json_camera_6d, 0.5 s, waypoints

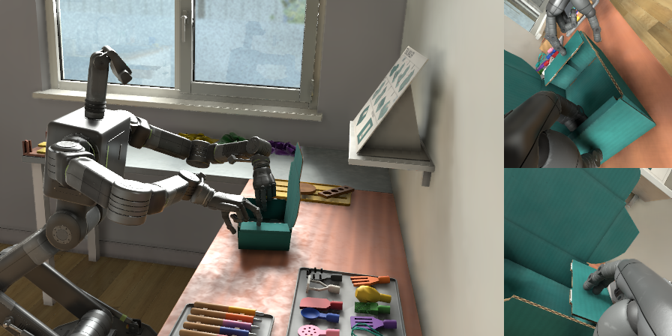R -20 176 1624, 43 85 30, 89 -35 -28, 69, tips 15 5 124, 23 88 126, 6 91 125, -10 40 66, -21 39 60. L 36 139 1837, 13 98 17, -1 -17 99, 6, tips 17 -35 123, 23 -56 122, 6 -56 123, -10 -43 54, -22 -42 51. Base. Camera 731, 4 -95 -30
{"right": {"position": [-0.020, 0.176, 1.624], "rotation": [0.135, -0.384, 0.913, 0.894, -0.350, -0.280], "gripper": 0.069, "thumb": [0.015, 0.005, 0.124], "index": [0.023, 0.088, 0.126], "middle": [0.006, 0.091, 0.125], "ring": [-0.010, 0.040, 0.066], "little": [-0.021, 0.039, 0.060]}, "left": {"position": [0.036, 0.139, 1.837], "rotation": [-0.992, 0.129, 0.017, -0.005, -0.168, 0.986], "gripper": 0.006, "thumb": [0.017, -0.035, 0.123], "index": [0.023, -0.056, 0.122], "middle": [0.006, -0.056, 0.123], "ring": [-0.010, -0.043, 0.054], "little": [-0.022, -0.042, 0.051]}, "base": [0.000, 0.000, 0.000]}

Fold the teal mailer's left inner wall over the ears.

{"right": {"position": [-0.017, 0.165, 1.613], "rotation": [-0.002, -0.366, 0.931, 0.977, -0.199, -0.077], "gripper": 0.069, "thumb": [0.015, 0.003, 0.124], "index": [0.023, 0.090, 0.126], "middle": [0.005, 0.085, 0.126], "ring": [-0.010, 0.040, 0.067], "little": [-0.021, 0.039, 0.060]}, "left": {"position": [0.032, 0.161, 1.843], "rotation": [-0.996, 0.091, 0.011, -0.006, -0.182, 0.983], "gripper": 0.000, "thumb": [0.017, -0.051, 0.117], "index": [0.022, -0.054, 0.122], "middle": [0.006, -0.052, 0.121], "ring": [-0.010, -0.043, 0.055], "little": [-0.022, -0.042, 0.051]}, "base": [0.000, 0.000, 0.000]}
